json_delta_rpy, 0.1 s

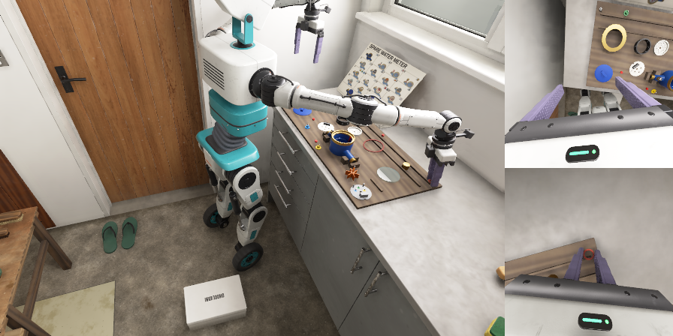R 482 -722 938, 11 -18 -98, -64 -77 7, 27. L 450 29 1182, 0 0 -100, 0 -100 0, 128. Base. Camera -554 -992 1719, 42 61 -67, 83 -56 2

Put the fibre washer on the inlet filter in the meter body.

{"right": {"position": {"x": -0.6, "y": 0.7, "z": 7.1}, "grip": 0.19}}
